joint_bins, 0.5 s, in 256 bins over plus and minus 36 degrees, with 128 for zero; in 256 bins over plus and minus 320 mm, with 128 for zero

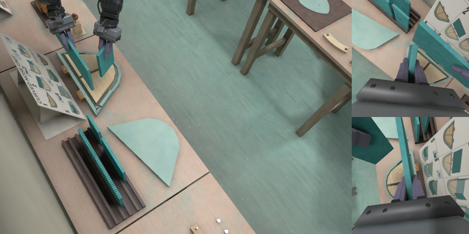R joints 72 36 -80 118 -68 -28 -65, 462 -39 266, 34 35 -87, 72 -70 0, 16. L joints 103 34 -110 121 -65 -21 -20, 481 114 293, 41 -10 -91, -24 -97 0, 16. Torso joints 558. Base. Camera 1258 460 1295, -49 -1 -87, -20 98 10

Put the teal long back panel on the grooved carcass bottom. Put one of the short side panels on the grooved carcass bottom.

87 141 111 113 196 104 60 0 119 125 125 119 135 121 121 0 128 128 128 128
